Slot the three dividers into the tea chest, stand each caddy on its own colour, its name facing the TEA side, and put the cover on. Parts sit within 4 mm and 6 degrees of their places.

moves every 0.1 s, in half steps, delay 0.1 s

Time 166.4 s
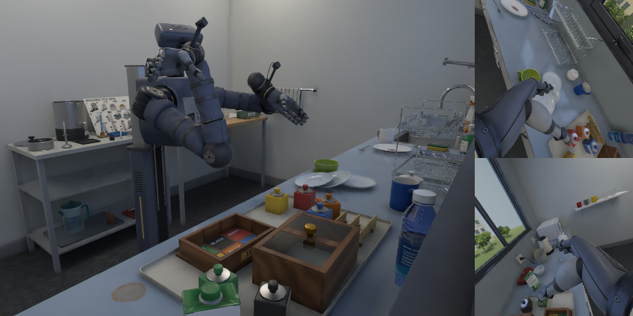C514 R466501451540545420418478447096t515488623i521606624m504606625r487607622l472604602e485563497 L555539562528545415422460453096t515512623i521394624m504394625r487393622l472396602e539541660

hold
Lm500502500
Li498500500m500519499r500511501l500502501
Li496500500m500544485r500542494l502524507
Li495500500m502554462r502563467l506554496
Lm502539457r503549448l507560468
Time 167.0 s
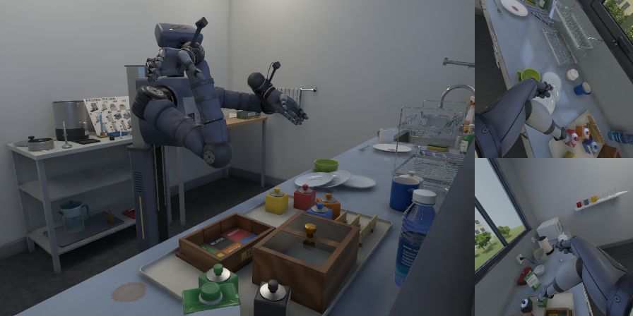C514 R466501451540545420418478447096t515488623i521606624m504606625r487607622l472604602e485563497 L555539562528545415422460453091t515512623i519395624m504418622r487412622l472404606e539541660

Li498500500m502516471r502521458l505536455
Ll501510466
Lm500501494l500499485
Lm500500495r500500498
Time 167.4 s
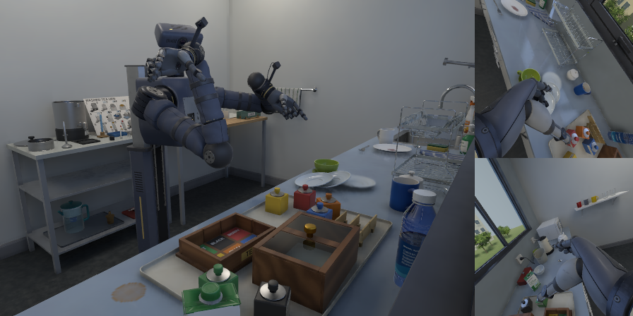C514 R466501451540545420418478447096t515488623i521606624m504606625r487607622l472604602e485563497 L555539562528545415422460453072t515512623i515395624m506456579r490461570l478462564e539541660

Rm500498500 Lr500500498l500499497
Ri498500500m500481499r500489501l500498501 Lr500500498
Ri496500500m500456485r500458494l502476507 Lr500500498
Ri495500500m502446462r502437467l506446496 Ll501500500
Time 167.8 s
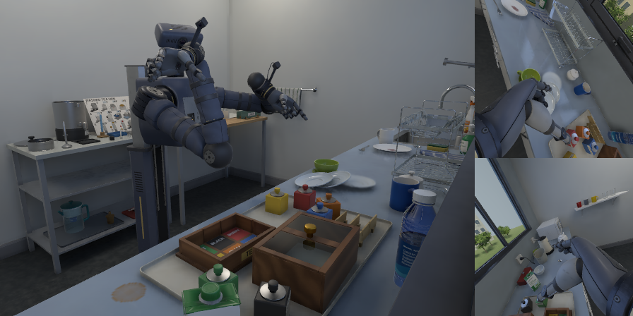C514 R466501451540545420418478447096t515488623i520606624m504592625r487598623l472602604e485563497 L555539562528545415422460453072t515512623i515394624m506456574r490461568l478461560e539541660

Rm502461457r503451448l507440468 Lr500499499
Ri498500500m502484471r502479458l505464455 Lr500499499
Rl501490466
Rm500499494l500501485
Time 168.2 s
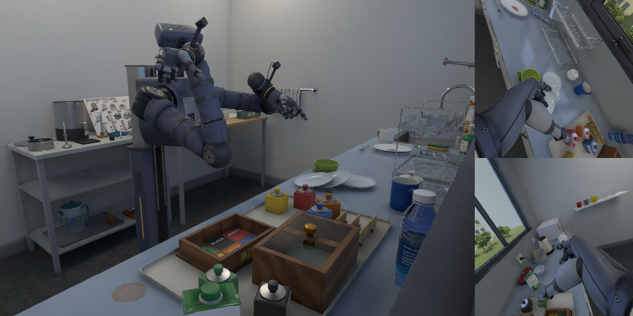C514 R466501451540545420418478447071t515488623i516604624m506544581r490539574l479538576e485563497 L555539562528545415422460453072t515512623i515394624m506456574r490460567l479461560e539541660

Rm500500495r500500498
R500498500r500500498l500501497
R504492498495498504500r500500498
R507484497491496509500r500500498
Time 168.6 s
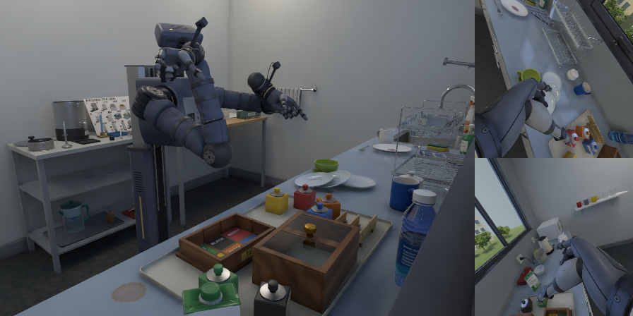C514 R466501451540545420418478447072t515488623i515606624m506544575r490539569l478539561e485563497 L555539562528545415422460453072t515512623i515394624m506456574r490460567l479461560e539541660

R513474494485494516500e481504478
R518464492479490522500r500501499l501500500e474504466
R525456491473486528500r500501499e468504464
R535448495467484535500e462504460
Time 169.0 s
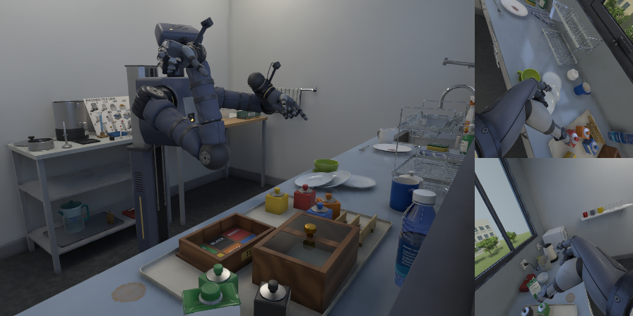C514 R470494449539540417426460446072t515488623i515606624m506544574r490540567l479539560e480564490 L555539562528545415422460453072t515512623i515394624m506456574r490460567l479461560e539541660

R546446499464482541500e453504455
R559448504462480546500e447502451
R570452510460478551500e441500448
R582462516458476558500e433496445
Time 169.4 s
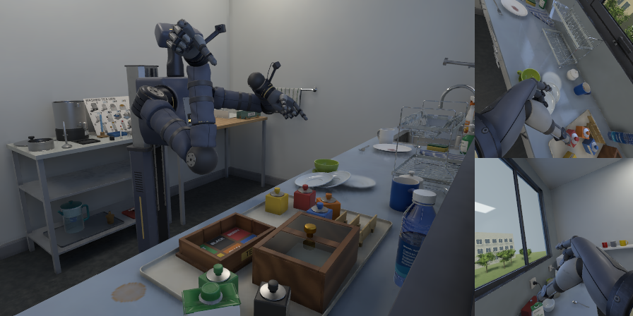C514 R479483449539531413448430452072t515488623i515606624m506544574r490540567l479539560e472564483 L555539562528545415422460453072t515512623i515394624m506456574r490460567l479461560e539541660

R592482518459470556500e423498447
R593518515476458530500e411512455
R589550512498446505500e405520464
R585572518515440493500e398518469
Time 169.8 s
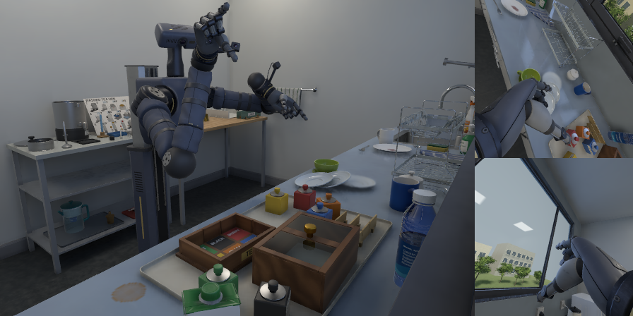C514 R499480452549523416487407466072t515488623i515606624m506544574r490540567l479539560e456564472 L555539562528545415422460453072t515512623i515394624m506456574r490460567l479461560e539541660

R578586526528438494500e397510472
R556586527540444497500e403496474
R519570513548458500500e417480476
R490550502552472503500e428470478
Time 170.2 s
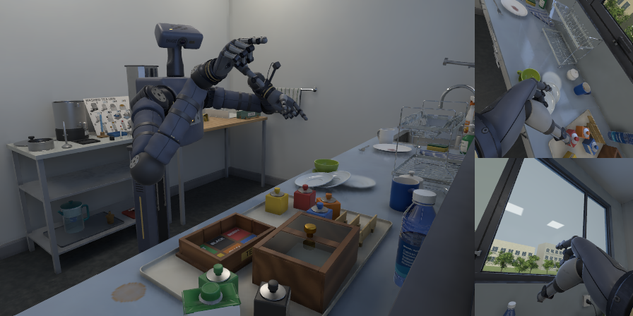C514 R516498458580534450503415447072t515488623i515606624m506544574r490540567l479539560e435566465 L555539562528545415422460453072t515512623i515394624m506456574r490460567l479461560e539541660

R477540504551482506500e438464480
R475534512547486507500e444460484
R475532518546486510500e448460486
R492544526541482517500e456464489
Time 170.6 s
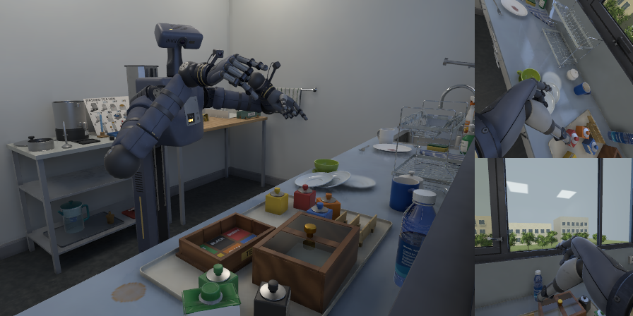C514 R513508460584550479516440421072t515488623i515606624m506544574r490540567l479539560e421559461 L555539562528545415422460453072t515512623i515394624m506456574r490460567l479461560e539541660

R527580540533468525500e461478496
R551608549530458528500e470490501
R549610550530460524500e475496503
R534594546531466519500e477496502
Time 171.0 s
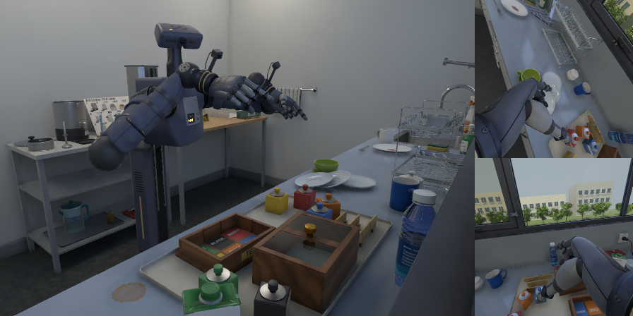C514 R518528471573566517545471416072t515488623i515606624m506544574r490540567l479539560e411554460 L555539562528545415422460453072t515512623i515394624m506456574r490460567l479461560e539541660

R521576541529472515500e480494500
R513560534526478510500e483496501
R509546525520486506500e487498501
R506532517515492504500e492498501
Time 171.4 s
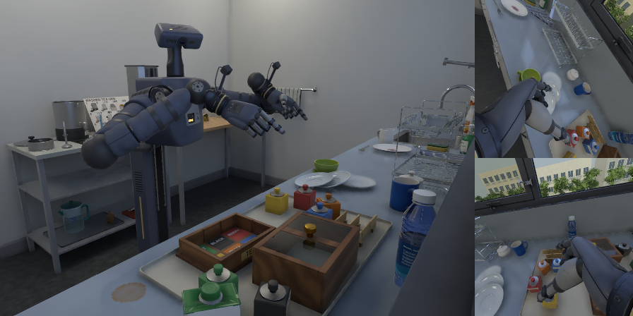C514 R522543480562566542562492422072t515488623i515606624m506544574r490540567l479539560e408553460 L555539562528545415422460453072t515512623i515394624m506456574r490460567l479461560e539541660

R502520510511494504500e496498500
hold
hold
hold
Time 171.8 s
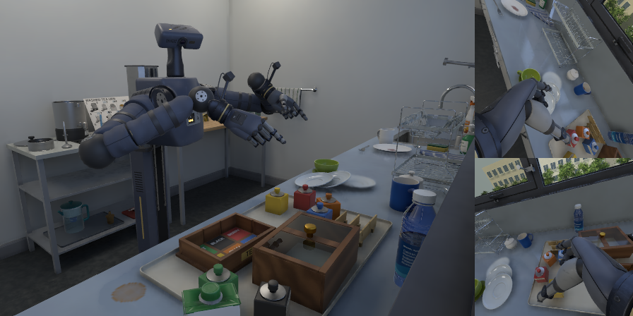C514 R522548483558564550565500424072t515488623i515606624m506544574r490540567l479539560e407552460 L555539562528545415422460453072t515512623i515394624m506456574r490460567l479461560e539541660

hold
hold
L497504499499500503500
L496508500497502508500
L491512500497502512500e498504505
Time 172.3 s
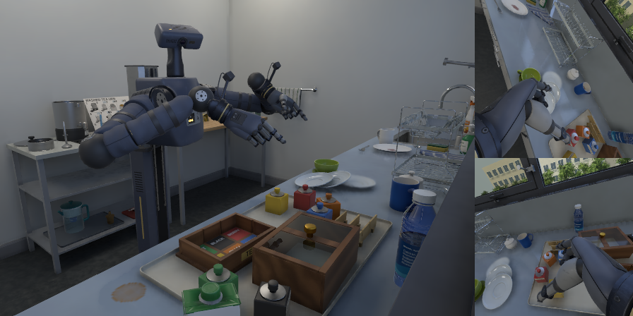C514 R522548483558564550565500424072t515488623i515606624m506544574r490540567l479539560e407552460 L555540562527545415422458453072t515512623i515394624m506456574r490460567l479461560e539541660

L488518499494504516500e496502511
L484522498492504521500e496506515
L479524498490504526500e495510518
L475526498490504531500e494512516
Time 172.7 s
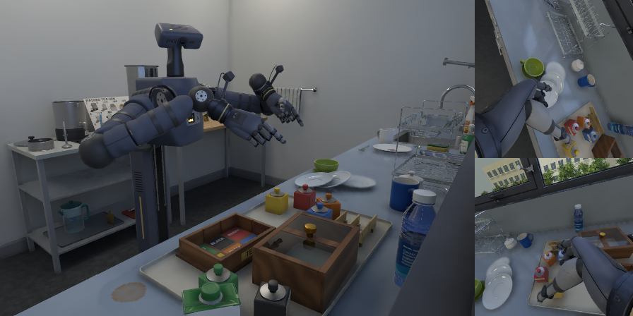C514 R522548483558564550565500424072t515488623i515606624m506544574r490540567l479539560e407552460 L552544561519544412428446457072t515512623i515394624m506456574r490460567l479461560e539542662

L471528498488504536500e493514519
L467528500486504542500e491516524
L461526500483502545500e489516525
L457520502483502549500e488514527
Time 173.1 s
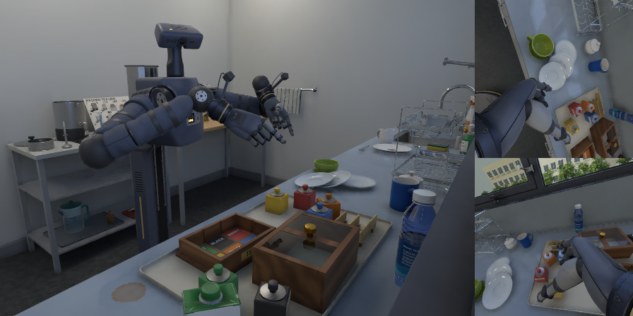C514 R522548483558564550565500424072t515488623i515606624m506544574r490540567l479539560e407552460 L543550561504536407450420467072t515512623i515394624m506456574r490460567l479461560e536546667

L452516502482500557500e487516525
L451510503482498561500e486516528
L450504505481496564500e484516532
L449494508479494569500e481516535
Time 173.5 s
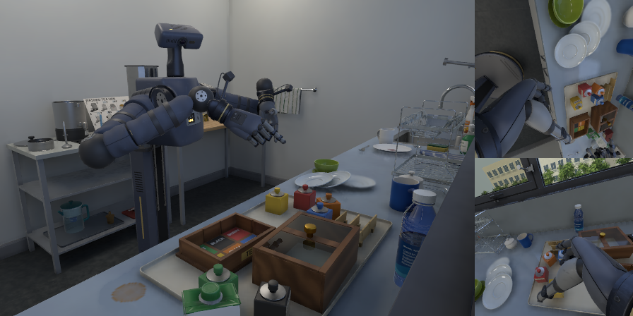C514 R522548483558564550566500424072t515488623i515606624m506544574r490540567l479539560e407552460 L533552561493523403485404478072t515512623i515394624m506456574r490460567l479461560e534549672

L451484509479492575500e481516535
L457474511481488579500e479516536
L465464514482486581500e477514537
L472456515482486585500e475514538
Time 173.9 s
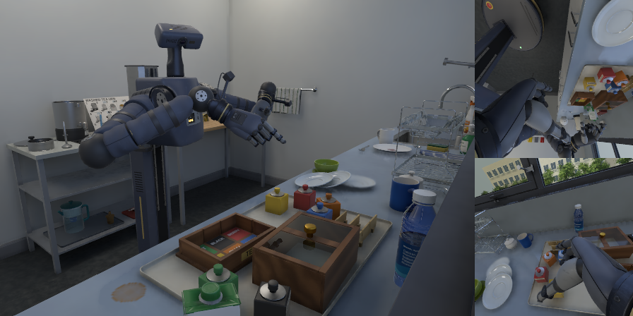C514 R522548483558564550565500424072t515488623i515606624m506544574r490540567l479539560e407552460 L522546563495502400549413496072t515512623i515394624m506456574r490460567l479461560e529553682

L482450519482484587500e473514537
L494446520484482591500e472514535
L506444524486482594500e472508535
L521442526487482596500e471504537
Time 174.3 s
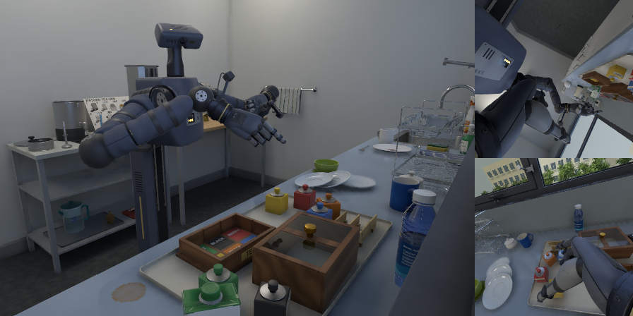C514 R522548483558564550566500424072t515488623i515606624m506544574r490540567l479539560e407552460 L521535567510492401589456512072t515512623i515394624m506456574r490460567l479461560e524555688

L532444527488480595500e470504536
L545450530489480597500e470504536
L554458532489482597500e470502536
L562466535491482596500e469500534
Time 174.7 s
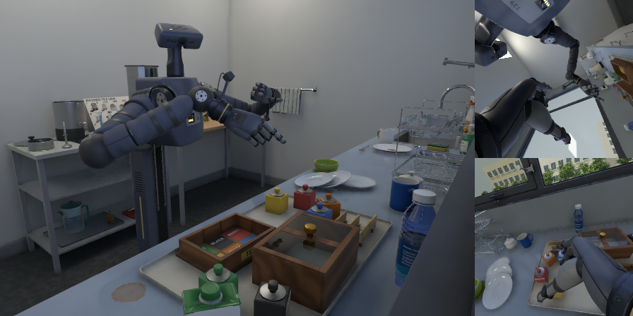C514 R522548483558564550566500424072t515488623i515606624m506544574r490540567l479539560e407552460 L529524574529499404592528527072t515512623i515394624m506456574r490460566l479461560e518555696

L567476536491482596500e470496531
L568486537491484596500e470494531
L568498539490484595500e471494528
L568506539491484592500
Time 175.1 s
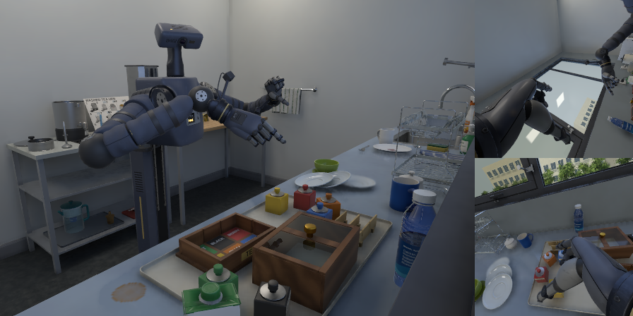C514 R522548483558564550565500424072t515488623i515606624m506544574r490540567l479539560e407552460 L544520582535517408545583533072t515512623i515394624m506456574r490460566l479461560e511553703

L564516539492486589500
L559524539491488587500
L552530538491488583500
L545534537493488578500
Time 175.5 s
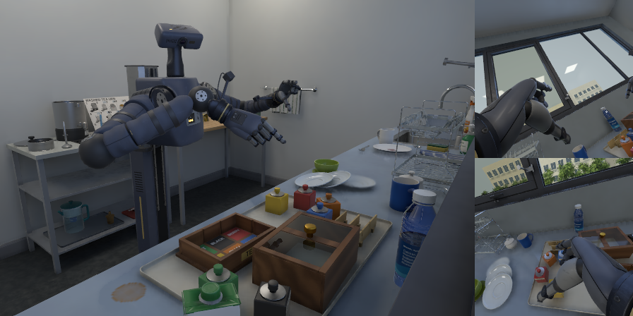C514 R522548483558564550565500424072t515488623i515606624m506544574r490540567l479539560e407552460 L558525591526533409479594528072t515512623i515394624m506456574r490460566l479461560e506551708

L537538534494488575500
L530540532494488573500e480484518
L522540529493490567500e482486515
L516538526495492562500e486486513
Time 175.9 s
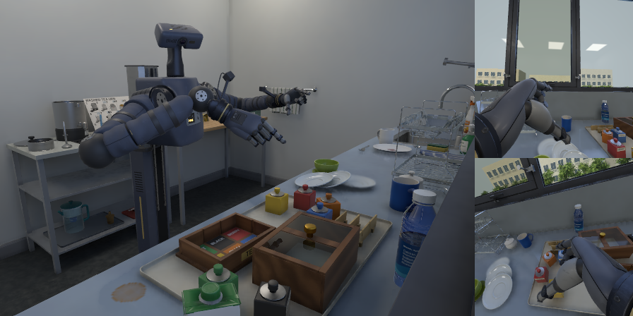C514 R522547483558564550565500424072t515488623i515606624m506544574r490540567l479539560e407552460 L565534598513539409429568520072t515512623i515394624m506456574r490460566l479461560e501547713

L511534524495492557500
L505532522495492553500
L502530519495492546500
L498528516497494541500e490492507
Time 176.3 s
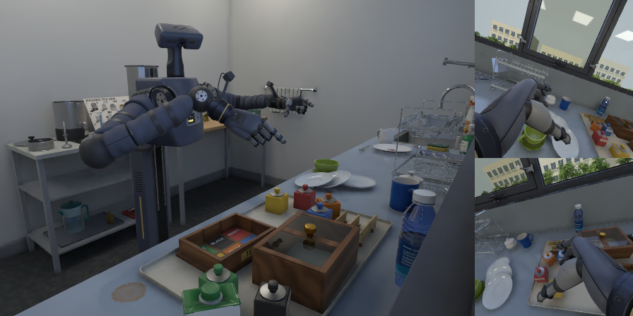C514 R522548483558564550565500424072t515488623i515606624m506544574r490540567l479539560e407552460 L566542604500538407405529511072t515512623i515394624m506456574r490460566l479461560e498543716

L497522512497496537500
L498520510498496529500
L497516508497496523500
L496510506499498518500
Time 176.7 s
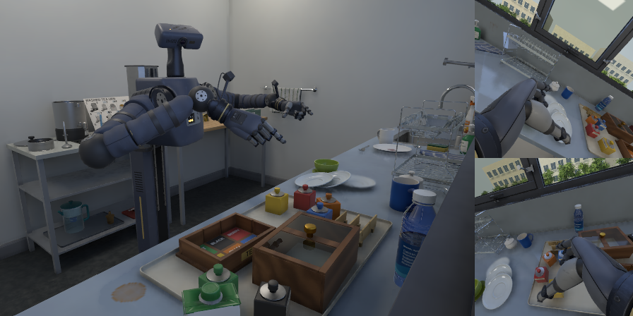C514 R522548483558564550565500424072t515488623i515606624m506544574r490540567l479539560e407552460 L566547606495535407401508508072t515512623i515394624m506456574r490460566l479461560e496541717

L498506505499500513500
L499504503
hold
L500500500500500500500
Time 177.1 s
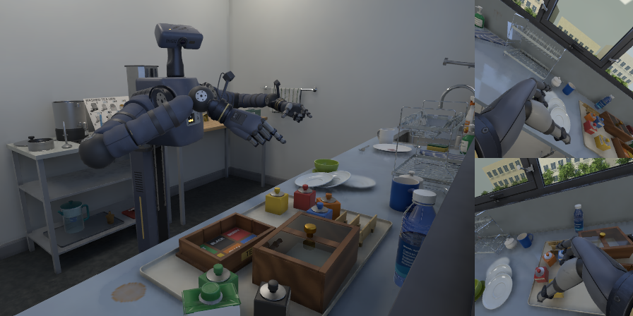C514 R522548483558564550565500424072t515488623i515606624m506544574r490540567l479539560e407552460 L565548607493534406400500508072t515512623i515394624m506456574r490460566l479461560e496540717

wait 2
R500498500 L500498500
R500488500e498488501 L500488500e500492500
R500472500e498472501 L498472501e500474500
R498460501e500462500 L498460501e500462500
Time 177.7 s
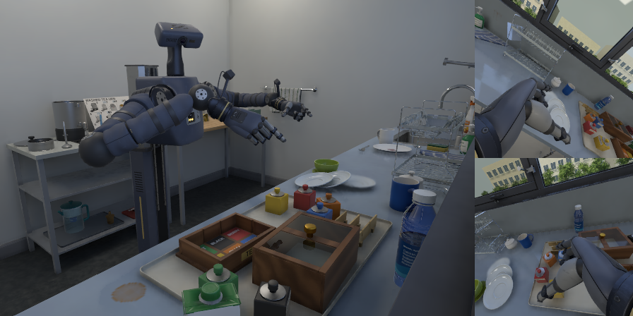C514 R522544483558564550565500424072t515488623i515606624m506544574r490540567l479539560e407549460 L565545607493534406400500508072t515512623i515394624m506456574r490460566l479461560e496538717

R498460501e500460500 L498458501e500462500
R500466500e498464501 L500466500e500464500
R500482500e498480501 L500482500e499476498
Le500492500
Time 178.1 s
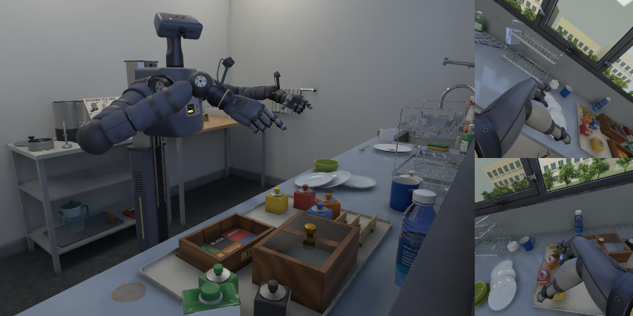C514 R522537483558564550565500424072t515488623i515606624m506544574r490540567l479539560e407542460 L565538607493534406400500508072t515512623i515394624m506456574r490460566l479461560e496530717

hold
hold
hold
hold
B500500497
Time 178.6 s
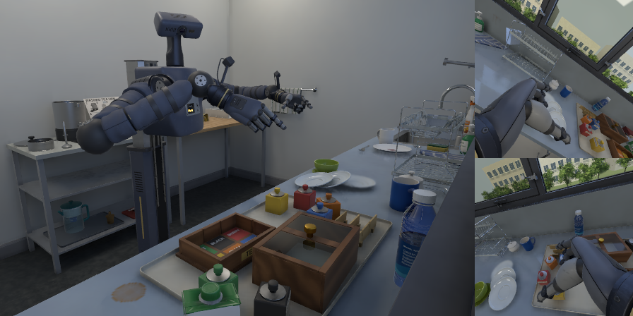C514 R522538483558564550565500424072t515488623i515606624m506544574r490540567l479539560e407542460 L565538607493534406400500508072t515512623i515394624m506456574r490460566l479461560e496530717

B499500491
B498500483
L499500498 B497500474
B497500466
